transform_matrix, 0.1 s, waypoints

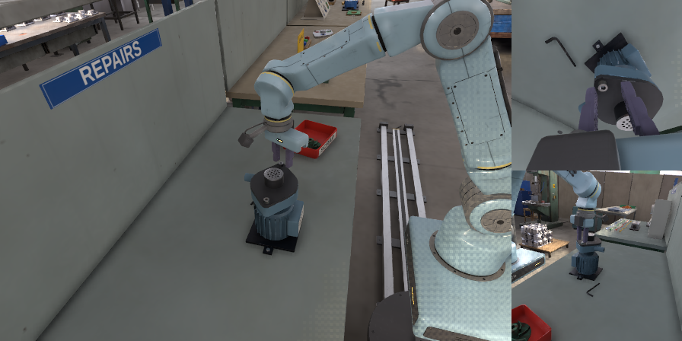R 548 -5 189, 0 1 -100, -89 46 0, 30. Camera 388 629 648, 26 -75 -61, -96 -29 -6
matrix: -0.462 -0.887 0.003 0.548 -0.887 0.462 0.007 -0.005 -0.007 0.001 -1.000 0.189; gripper: 0.030

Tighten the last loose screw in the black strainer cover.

matrix: -0.122 -0.993 0.000 0.540 -0.993 0.122 0.008 -0.003 -0.008 0.001 -1.000 0.232; gripper: 0.070
